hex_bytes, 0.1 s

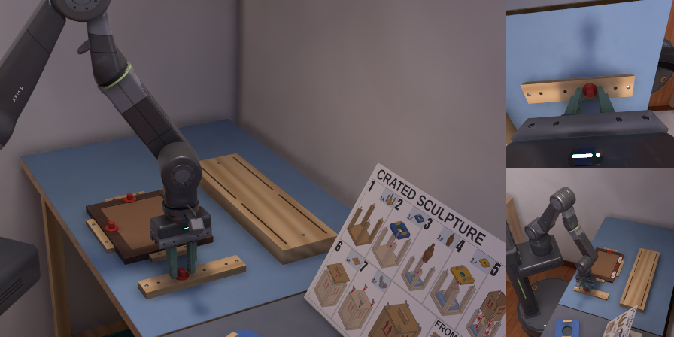R -119 873 1346, 0 100 0, -87 1 -49, 28. Base. Camera 905, 1 43 90, 100 -3 0

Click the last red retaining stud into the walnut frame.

800800800800800800FFE800800800
